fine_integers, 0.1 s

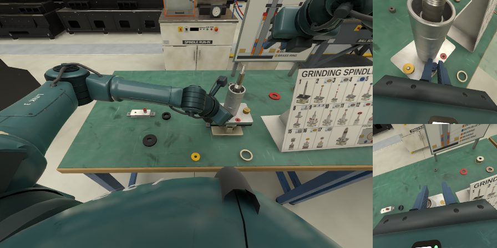R 567 -106 342, 75 14 -65, 17 -98 -1, 34. L 499 -29 112, 53 -51 -67, -69 -72 0, 14. Base. Head 15 50. Camera 104 20 501, 62 17 -77, 26 -97 0
56748,-10630,34187,-27701,-2401,-12830,3397,49921,-2919,11210,24350,-9786,10722,1387,0,0,0,2633,8734

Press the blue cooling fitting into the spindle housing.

56694,-10605,34304,-27691,-2407,-12845,3397,49919,-2918,12009,24334,-9795,10751,413,-6,-1,0,2629,8733
